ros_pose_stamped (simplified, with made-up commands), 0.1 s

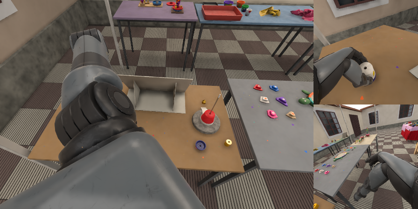R 422 -349 373, 47 58 -67, 81 -58 6, 96, tips 17 -13 122, 29 106 124, 6 107 125, -18 107 121. L 89 591 40, 30 30 -91, 71 -70 1, 41, tips 17 -17 123, 26 -74 124, 6 -76 124, -13 -40 64. Base. Head 56 52. Camera 92 63 777, 34 51 -79, 83 -55 0
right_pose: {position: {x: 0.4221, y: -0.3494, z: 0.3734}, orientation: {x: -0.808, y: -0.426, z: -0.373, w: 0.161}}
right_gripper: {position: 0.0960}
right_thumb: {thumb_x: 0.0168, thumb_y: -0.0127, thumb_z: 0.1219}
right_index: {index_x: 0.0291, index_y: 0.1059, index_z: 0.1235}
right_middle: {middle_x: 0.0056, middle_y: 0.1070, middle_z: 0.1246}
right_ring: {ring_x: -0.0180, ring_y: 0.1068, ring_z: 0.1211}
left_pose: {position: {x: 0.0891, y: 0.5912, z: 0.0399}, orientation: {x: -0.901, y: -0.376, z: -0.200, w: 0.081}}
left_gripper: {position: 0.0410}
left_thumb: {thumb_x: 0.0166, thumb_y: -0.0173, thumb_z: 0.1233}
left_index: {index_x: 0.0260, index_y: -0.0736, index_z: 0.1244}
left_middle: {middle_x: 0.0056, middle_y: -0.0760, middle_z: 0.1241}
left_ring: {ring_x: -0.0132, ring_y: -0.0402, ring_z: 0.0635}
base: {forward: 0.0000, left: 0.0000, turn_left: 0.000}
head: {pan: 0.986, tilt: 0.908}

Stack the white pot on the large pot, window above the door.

left_pose: {position: {x: 0.0890, y: 0.5913, z: 0.0408}, orientation: {x: -0.901, y: -0.376, z: -0.200, w: 0.080}}
left_gripper: {position: 0.0263}
left_thumb: {thumb_x: 0.0198, thumb_y: -0.0491, thumb_z: 0.1147}
left_index: {index_x: 0.0250, index_y: -0.0572, index_z: 0.1204}
left_middle: {middle_x: 0.0056, middle_y: -0.0590, middle_z: 0.1191}
left_ring: {ring_x: -0.0132, ring_y: -0.0402, ring_z: 0.0614}
